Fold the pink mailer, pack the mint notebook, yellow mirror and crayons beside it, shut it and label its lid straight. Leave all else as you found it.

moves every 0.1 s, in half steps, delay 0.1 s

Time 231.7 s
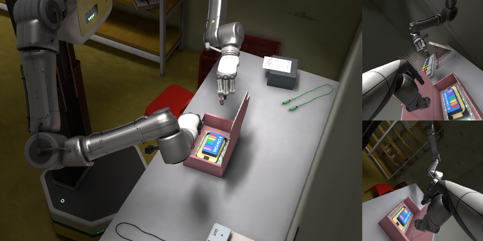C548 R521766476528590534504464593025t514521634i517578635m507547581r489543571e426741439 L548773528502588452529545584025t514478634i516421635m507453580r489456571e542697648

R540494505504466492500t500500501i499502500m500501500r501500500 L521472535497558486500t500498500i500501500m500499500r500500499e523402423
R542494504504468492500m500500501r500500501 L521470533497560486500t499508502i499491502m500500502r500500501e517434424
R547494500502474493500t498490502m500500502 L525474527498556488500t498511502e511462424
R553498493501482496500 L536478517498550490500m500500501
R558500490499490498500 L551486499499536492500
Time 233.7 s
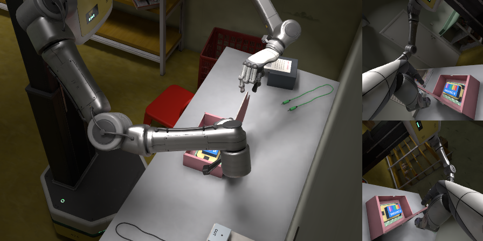C548 R545766473522586546473461588024t514523634i516578635m507547580r489544571e461730449 L568766531485586452579539547024t514477634i517422636m507453580r489456571e545697623

Le489556500
Le488556496
Le486554492
Le485552488
R496502501 L498502501e485550482
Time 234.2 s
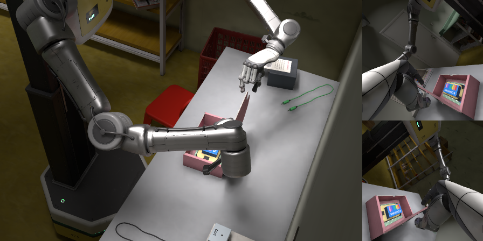C548 R545766473522586546473461588024t514523634i516578635m507547580r489544571e461730449 L568766531485586452579540547024t514477634i517422636m507453580r489456571e542710625

R500522500 L500524500e485544471
R502544499499500498500 L501546497499500498500e486538462
R504554499 L503556497
R503554497499502498500 L501552497499498496500
R499534503501514496500 L494534500497486497500
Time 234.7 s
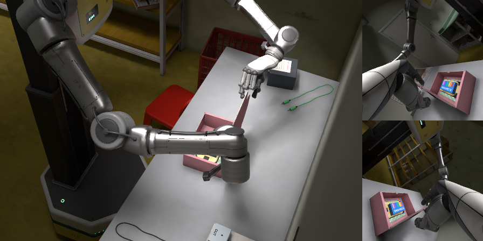C548 R546775472522586546472461588024t514523634i516578635m507547580r489544571e463732452 L569775530486586451579539547024t514477634i517422636m507453580r489456571e538720619

R492512507502528493500 L488514502495472498500
R486500509504536492500 L484500504492466496500
R485498512504538492500 L484496504490464497500
R489500510506536494500 L488498502491464499500
R493502509506536494500e437536497 L490502502491464499500
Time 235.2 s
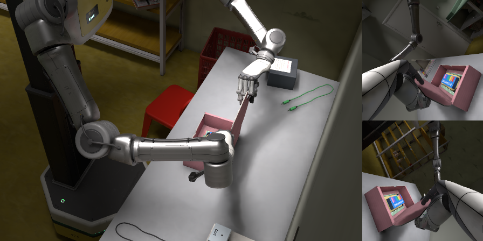C548 R545779473538584539494460591024t514523634i516578635m507547580r489544571e445744449 L567779530501584446566540564024t514477634i517422636m507453580r489456571e535725638

R492502507507534495500 L490502502492466501500
R488500509506532498500 L486498503492468503500
R486498509506530498500 L486498503494468502500
R486498509506530498500t500501500 L486498503494470502500
R488500509506530498500 L486500503494470502500i499500499
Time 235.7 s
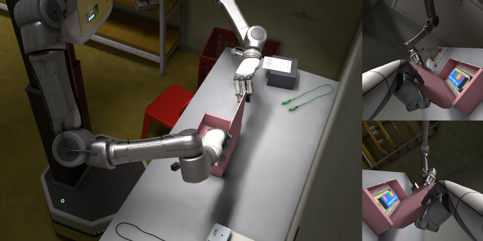C548 R544780475550581530519455587024t514522634i516578635m507547580r489544571e430752450 L566780529517581444544545578024t514478634i517422636m507453581r489456571e530730650

R490500508506532498500 L486500503494470502500
R491500510508532497500 L487500500494468502500
R489502510507532495500 L485500501492468501500i498500500
R489502510506532494500i499501501 L485502499489468500500t500496500i499501500m500500499
R490502512508532493500 L485502499489468500500t500492499i500506500m500500497r500500498
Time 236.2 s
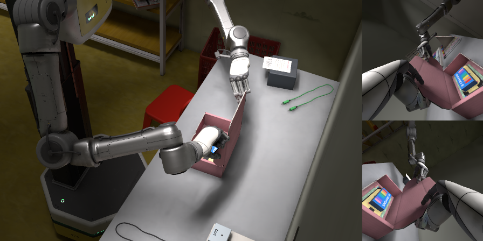C548 R542780476558579520541450576024t514523634i516579635m507547580r489544571e417760455 L563780530530579447520549584024t514477634i516422635m507453580r489456571e524737657

R490502514508532493500 L487502498489468500500t501490498i501508499m500500496r500500497
R492502514508532493500 L484502497489468500500t500493499i501506499r500500497
R492502514508532493500 L483502495489470500500t500497500i500501500m500500497r500500497
R492502514509532490500i499501500 L485502493487470500500t499500500i500497501m500500497r500500497
R495502515509530490500 L485502493487470500500t499506500i499492501m500500502r500500504
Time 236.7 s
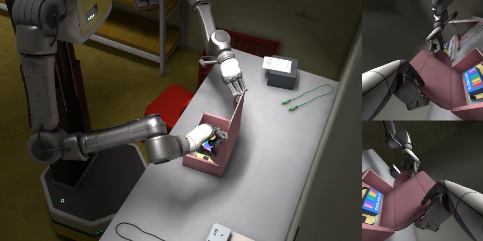C548 R540781478566574508557443559024t514523634i516578636m507547580r489544571e407770469 L561781530544574450496557582015t515473634i517429634m507453575r489456567e513749657

R495502515509530490500i499502499 L485504493487470500500t499506500i499491501m500500502
R495504515510530492500t500501499i500502499 L486504490487472498500t499506501i498491501m500500502r500500504
R495504515510530492500 L488504491487472498500i498492501m500500502e434562464
R495504515509528490500e496528601 L488504491487472498500i499492501
R497504514509528488500t500501500i500499500e495520585 L488502491484474497500t500499500m500500502
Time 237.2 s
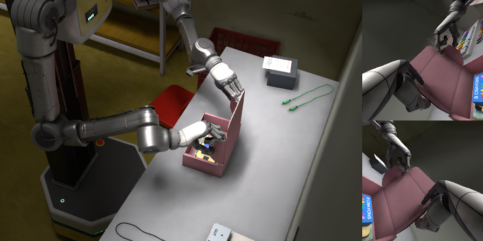C548 R540781481572569496565434537024t514523633i516580635m507547580r489544571e404780494 L558781528557569455476566571026t513480635i516422635m507453578r489456571e497764651

R497504514510526488500e494514577 L488502490483476495500m500500502
R498502513510524486500e499510579 L490504489483476495500t500498499i499496500
R498504513510524486500e505508590 L490506489484476497500t500498499
R498504513509524488500t500500501e510506592 L490506491486478497500t500498499i499498500
R499502509506516494500e508502563 L494504494490486497500i499500500
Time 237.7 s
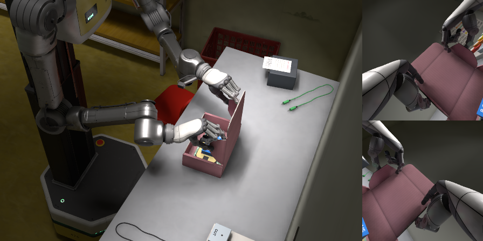C548 R539782483578561485563424516023t514524634i516579635m507547580r489544571e403782515 L557782526568562460464576554027t514478634i516418636m507453580r489456571e476777638

R500500506e506500528 Lt500499500i500501500
Re503500509
Lt500499501i501502500
Rt500499500 L497498497i501503500
hold
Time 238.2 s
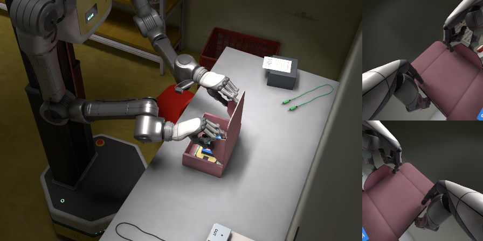C548 R539782484578560482562423512024t514523635i516579635m507547580r489544571e404782518 L556783526570560461462577551025t514478634i516419636m507453580r489456571e474778637

R498498501498498501500 L498496501500502500500
R501492496495486504500 L504490505507514502500
R501484491491474510500t500500499 L508484505514526503500
R501480485490470512500 L509480507518530502500
R500480487490468514500t500502499 L507480508518530502500t501498500
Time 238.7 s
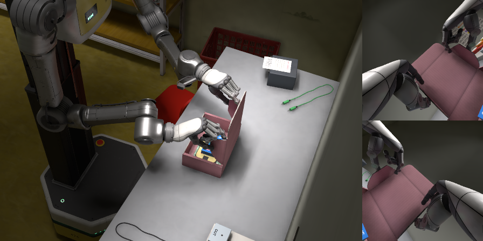C548 R540781483577563489564427523026t514521634i516579635m507547580r489544571e403781500 L557781526564564456468573560025t514478635i517421636m507453580r489456571e486772644

R500480487490468514500 L508480510518530502500
R500480487488468515500t500503500e512452364 L508480510518532504500t501497499
R500480487488468515500 L508480510518532504500
R500470489490468514500 L510474511517532505500
R500436487497466514500t500502500 L510456509512532509500
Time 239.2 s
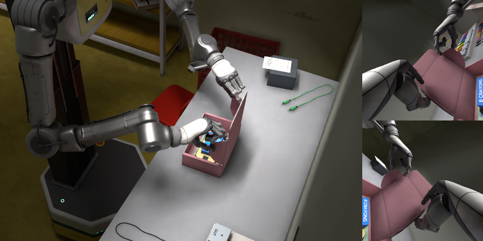C548 R540777480569573502563439548024t514523634i516579635m507547580r489544571e405768465 L559777528550572452486561578023t514476634i517421636m507453580r489456571e513750657

R500404489501468515500 L509436507509532512500
R502398495505474515500t500501500 L512432510507530514500t500501500
R505414502505484515500t500499500 L515440518504528518500
R510444511505502515500 L521458533497524522500
R514470520507520514500 L525476546494522525500
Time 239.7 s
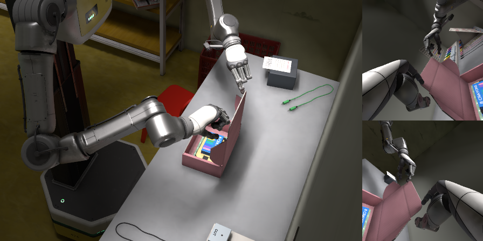C548 R541756478557581516559446560023t514524634i516579635m507547580r489544571e415750445 L562763531527580446501556583023t514476634i517421636m507453580r489456571e529723663

R515484529507530514500 L527488552491520529500
R515486529505534515500 L527492552491518529500
R514488527505536515500 L529496549491516527500
R515490524505536513500 L526496542491514522500
R515490524505534513500 L514498527495510515500
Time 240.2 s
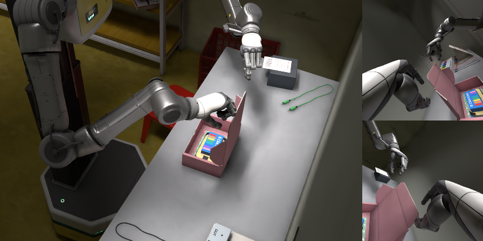C548 R545753484548587507580453537024t514523634i516579635m507547580r489544571e425761459 L569760544498578438500562578023t514476634i517421636m507453580r489456571e530717667

R515488524505534513500 L505498513499506509500
R513488525505534515500
R513488525505536515500 L498498501500500500500
R515488524505536515500
R516488526503534514500
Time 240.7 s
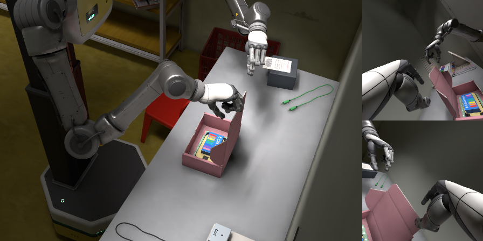C548 R549751490537593499593463508024t514523634i516579635m507547580r489544571e440765473 L570760546491577437500564577023t514476634i517421636m507453580r489456571e530717666

R515488524504534516500
R515490524505534515500
R517490524505534515500
R515492522505532513500e558478532
R511506519502528512500e540478511
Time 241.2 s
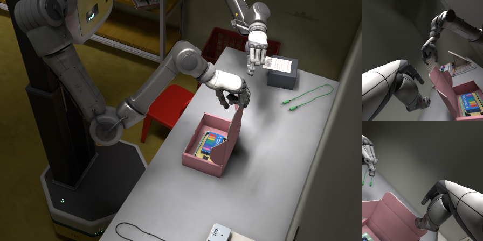C548 R553749496523597495595477477024t514523634i516579635m507547580r489544571e456762485 L570760546492577437500564577023t514476634i517421636m507453580r489456571e530717666

R507518512502520510500e524486506
R502516506502512506500e513492500
R499506503e508494493
R497502499500502500500e505494492
hold
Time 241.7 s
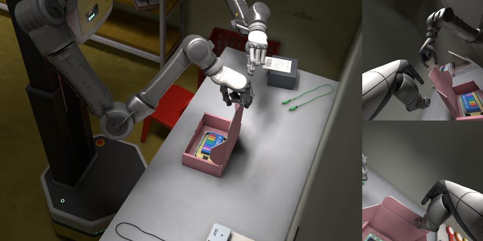C548 R555752498516598494592482465024t514523634i516579635m507547580r489544571e459760484 L570760546492577437500564577023t514476634i517421636m507453580r489456571e530717666

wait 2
R497498499
hold
R497498497 L494498496
R496498495
hold
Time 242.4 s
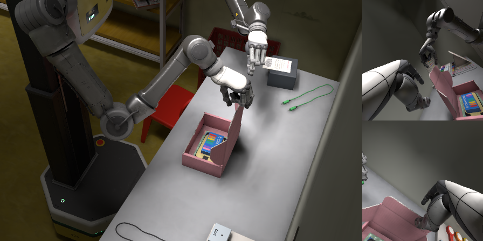C548 R555752498516598494592482465024t514523634i516579635m507547580r489544571e458760484 L570760546492577437500564577023t514476634i517421636m507453580r489456571e530717666

hold
hold
R496506499t500502500i500498500
R495516498t501504500i500496500
R496520495500502500500
R496520495t501504500i500496500
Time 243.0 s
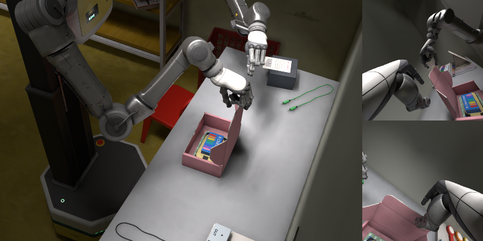C548 R554754498516598494592483464020t514526634i516577635m507547580r489544571e457761484 L570760546492577437500564577023t514476634i517421636m507453580r489456571e530717666

R495516498i500496500
R495512498t501503500
R497508499t501503500i500496500
R497506499i500496500
R497506499t501503500i500496500
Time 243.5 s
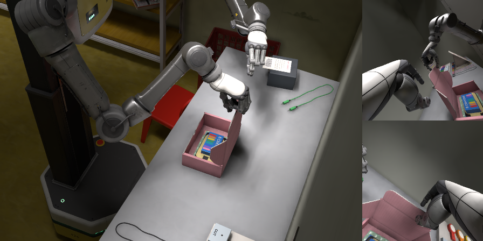C548 R554758497516598493592483464013t515530634i517571635m507547580r489544571e455763484 L570760546492577437500564577023t514476634i517421636m507453580r489456571e530717666

R497506499t500503500i500496500
R497508499t500503500i500496500
R497508499t500503500i500496500
R497508499t500503500i500496500
R496506499t500503500i500496500
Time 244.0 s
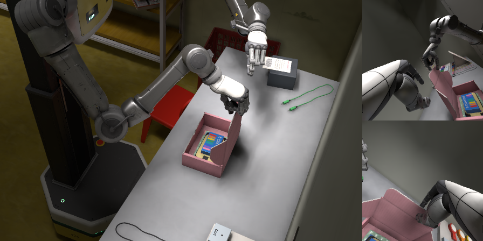C548 R554760497516598493592483464005t516535634i517565635m507547580r489544571e454764484 L570760546492577437500564577023t514476634i517421636m507453580r489456571e530717666

Rt500503500i500496500
Rt501503500i501495500
R497498499t501503500i501495500
Rt501503500i501495500
Rt500503501i500496500
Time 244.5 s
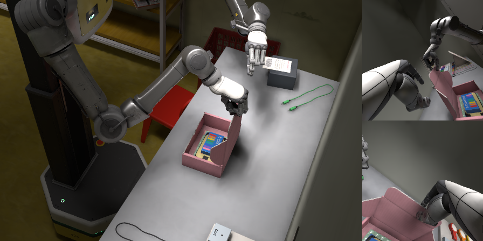C548 R554761497516598493592482464000t517539634i518559636m507547580r489544571e453764484 L570760546492577437500564577023t514476634i517421636m507453580r489456571e530717666

Rt500503501
Rt500501500
Rt500504498i501493498m500500499r500500499
Rt501509496i502489496m500500496r500500497 L497498497
Rt501511496i502488496
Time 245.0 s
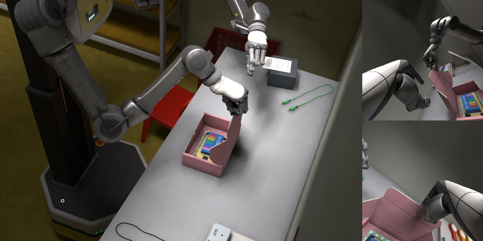C548 R554761497516598493592483464000t517540634i518556636m507547579r489544570e453764484 L570760546492577437500564577023t514476634i517421636m507453580r489456571e530717666

Rt501511496m500500497r500500497
Rt501512496i502489496m500500497r500500497
R492500501498500494500t501512496m500500497r500500497 Lt500504500i500498500
R479504506494500483500t501512496m500500497r500501497 Lt499507500i500494500
R467506510490500472500t501512496m500500497r500501497 Lt499510500i500491500
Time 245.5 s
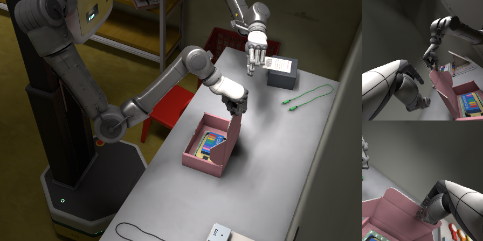C548 R554761498519598492591479464000t517541634i518555636m507547574r489544565e450766484 L570760546492577437500564577026t514478634i517420636m507453580r489456571e530717666

R462510512488500466500t501512497m500500497r500501497 Lt498511500i499489500
R464512511486500467500t501511497m500500497r500501497e425530500 Lt498511500i500489500
R471516508487500471500t501511497i502488496m500501497e432524499 L497498499
R479520506490500474500t501511496r500501498e439520501 L499498498499502498500
R481522505491500476500t501510496r500501499
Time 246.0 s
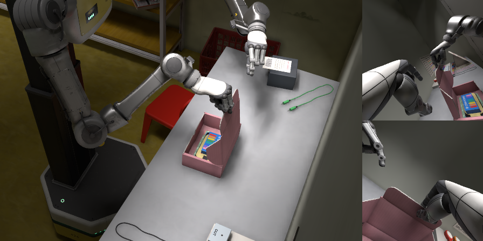C548 R547762500545588482581452468000t517542634i518556636m507548569r489545561e432773485 L569760546492577437500564577048t511493634i516405636m507453580r489456571e530717666

R481524505490500474500t501510497
R481526505490500474500t500509497
R482530504490500474500t500509497
R488530502489500474500t500509497
R491532499489500474500t500509497i502486495e457508505
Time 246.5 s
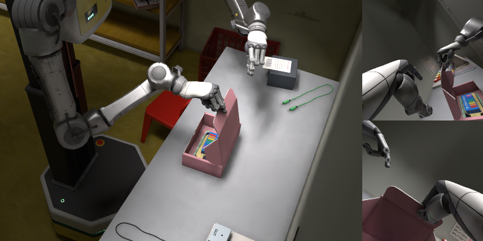C548 R542765502564573475567431472000t517543633i518557636m507548568r489546560e417777488 L569760546492577436501564577049t511494634i516404636m507453580r489456571e530717666

R493532498490500474500t500508497e462504501 L499500498502502499500
R493534498490500474500t500508498
R492534501489500474500t500508498
R494536500488500472500t500507498
R497544499486498469500t500507498 L497498499499500498500
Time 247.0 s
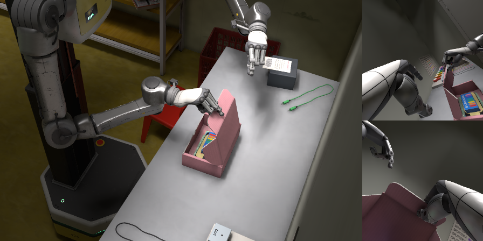C548 R541770503578553468549415480000t518544633i518558636m507548568r489546560e410778488 L570760546491577437502563577049t511494634i516404636m507453580r489456571e531716665

R501548497488498472500t500507497
R503538497495496485500t500506498
R506524494499498496500t500505498
Rt500506498
Rt500506498
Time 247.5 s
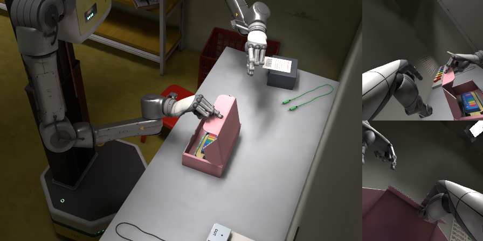C548 R541774503587536465533407486000t518546633i518563637m507548568r489546560e412776483 L570760546492577437502564577049t511494634i516404636m507453580r489456571e531717665

Rt500506498
R501508497504500511500t500503499i501489497
R497500499509500524500t500501500i500499500
R493490498512500532500t500499500i500501500
R489478500514500531500 L497498499
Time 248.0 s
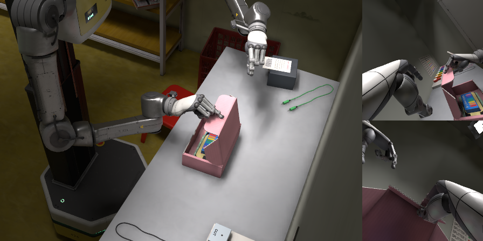C548 R540774503583546467543411483000t518546633i517566638m507548568r489546560e408778488 L570760546492577437502564577049t511494634i516404636m507453580r489456571e531717666

R487470500513500529500t499498500
R488468502510500528500t500498500i500500499
R486462503510502528500t499495500i499507500
R486456503511502530500t498490501i498514499m500499505r500498505
R486454503511498530500t498487501i498517497m500498508r500497507
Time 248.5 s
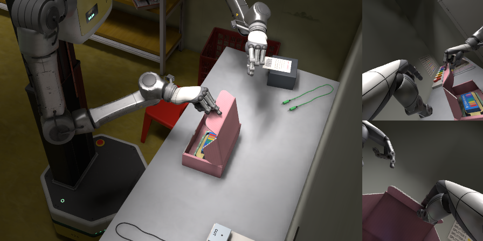C548 R537767504567569473564428474000t517542633i517565638m507548568r489546560e410780496 L570760546492577437502564577049t511494634i516404636m507453580r489456571e531717666

R489458498510490526500t497486501i498517494m500499508r500497507
R491468488507482519500t498487500i500508497m500500505r500499506
R496478476505474509500t498487500i500503501m500501504
R498486467503468501500t498488500i501502502
R500488464504464499500t498488500i500505501m500500502r500500501
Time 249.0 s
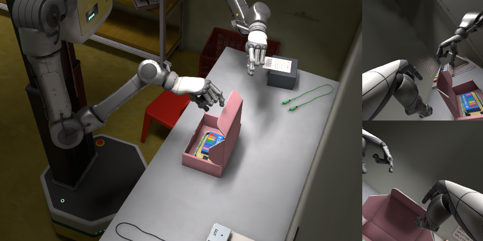C548 R536760502557581488579441481028t514521634i516583635m507547579r489543570e414775481 L570760546492577437502564577049t511494634i516404636m507453580r489456571e530717666

R500488466504464499500t498489500i500508500e482446385
R500488466503464497500t498489500i500510500
R500488466503464497500i500508500
R500488466504462499500
R502488465504462499500t500500499
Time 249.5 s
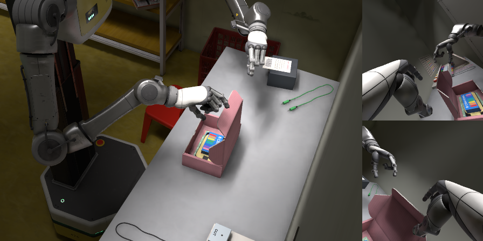C548 R536757494559580508580440506050t511505634i516595635m507547580r489543571e410758453 L570760546492577437502564577049t511494634i516404636m507453580r489456571e530716666

R502488465504464499500t500501500
R503490467504464499500t500501500
R504490469504464499500
R504488469504462499500
R504488469506462498500
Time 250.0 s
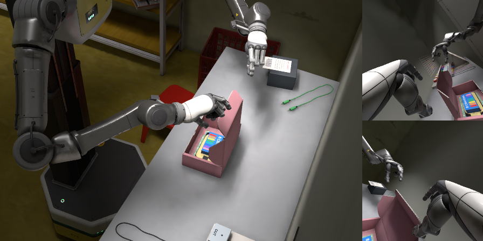C548 R537755487554579529573439531050t511505634i516596635m507547580r489543571e412728429 L570760546492577437502564577049t511494634i516404636m507453580r489456571e530716666

R506488464506464498500
R506486457504466499500e581330466
R504486458502466499500 L495498485
R502492465502466499500 L485498446501500502500
R510508475503470501500 L476498417
